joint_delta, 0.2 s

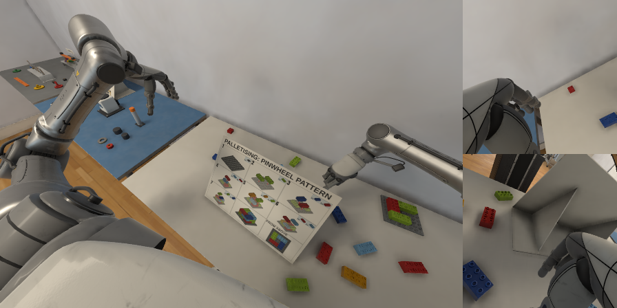R joints 62 50 -64 87 114 -85 -91, 591 -211 102, 0 0 -100, -70 71 -1, 31, tips 13 18 134, 16 83 135, 7 47 80, -11 44 71. L joints 13 70 20 133 71 -99 38, 494 459 366, 0 0 -100, -100 0 0, 104, tips 9 10 133, 25 -112 135, 7 -113 135, -11 -113 131. Torso joints 728. Base. Camera 127 33 665, 61 27 -75, 40 -91 0

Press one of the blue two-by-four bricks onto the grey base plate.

R500499500500500500501501t500500500i501501500m499501499r500499499 L499500500499500500499500 B500501502
